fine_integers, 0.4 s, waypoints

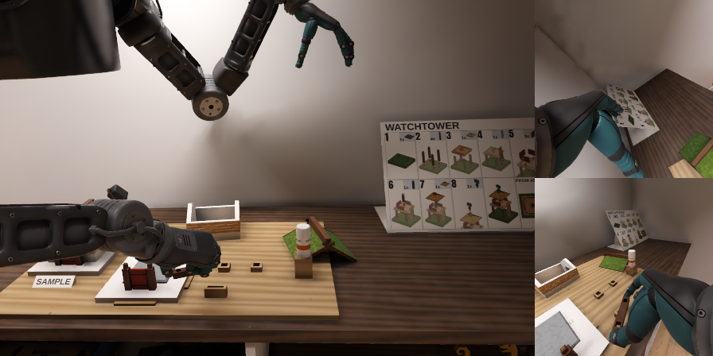R 220 -59 94, -21 54 -82, 93 36 0, 44, tips 15 8 124, 15 88 125, 6 45 63, -10 43 56. L 487 315 432, 0 0 -100, -100 0 0, 96, tips 15 12 123, 21 -106 124, 4 -106 125, -13 -107 122. Base. Camera 405 -710 456, -6 96 -29, 100 5 -4
22014,-5859,9419,-14613,-21434,-4674,4364,1476,776,12422,1489,8776,12549,637,4503,6263,-986,4287,5582,48737,31492,43226,22203,-22211,12,9600,1502,1197,12309,2112,-10565,12424,399,-10619,12530,-1257,-10691,12154,0,0,0

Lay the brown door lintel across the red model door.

13754,-3963,11274,-17683,-19552,-5673,2864,1587,1917,12440,1616,7594,12548,638,4424,6314,-984,4290,5574,48733,31495,43221,22214,-22215,-2,9600,1501,1197,12309,2112,-10565,12424,399,-10618,12530,-1257,-10691,12154,-9,0,0
